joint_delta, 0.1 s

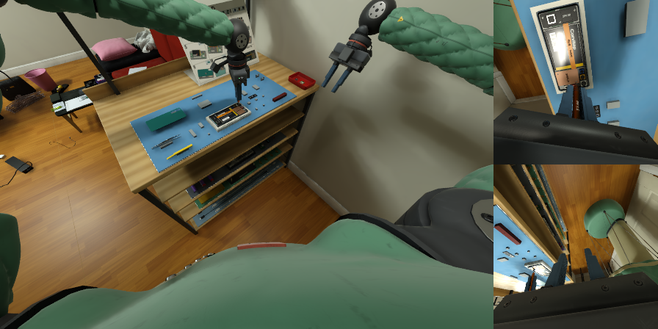R joints 75 79 -69 111 -61 93 -81, 614 -456 157, -21 45 -87, -91 -41 0, 34. L joints 111 10 -117 94 110 -67 166, 746 -138 84, 0 0 -100, 100 1 0, 12. Torso joints 578. Base. Camera 130 -23 504, 54 -13 -83, -24 -97 0

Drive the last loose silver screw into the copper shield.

L500499499499501500511488 B500500500
